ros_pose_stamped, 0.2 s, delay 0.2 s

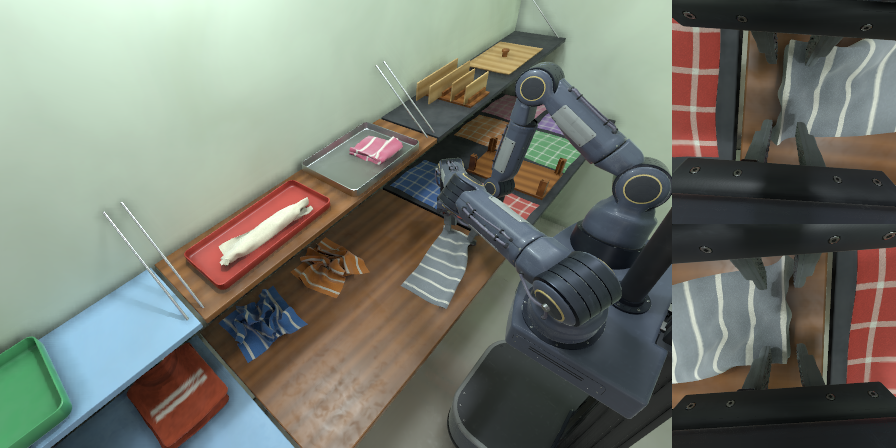R 412 -152 43, 16 10 -98, 7 -99 -9, 30. L 500 -149 44, -17 7 -98, -5 100 8, 29. Base. Camera 45 778 1013, 56 -47 -69, -71 -70 -10
right_pose: {position: {x: 0.4120, y: -0.1518, z: 0.0431}, orientation: {x: -0.995, y: -0.033, z: -0.084, w: 0.049}}
right_gripper: {position: 0.0301}
left_pose: {position: {x: 0.4995, y: -0.1486, z: 0.0438}, orientation: {x: 0.026, y: -0.995, z: -0.039, w: 0.085}}
left_gripper: {position: 0.0287}
base: {forward: 0.0000, left: 0.0000, turn_left: 0.000}

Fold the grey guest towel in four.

right_pose: {position: {x: 0.4173, y: -0.1591, z: 0.0568}, orientation: {x: -0.988, y: -0.131, z: -0.065, w: 0.052}}
left_pose: {position: {x: 0.4988, y: -0.1250, z: 0.0575}, orientation: {x: 0.132, y: -0.988, z: -0.025, w: 0.072}}
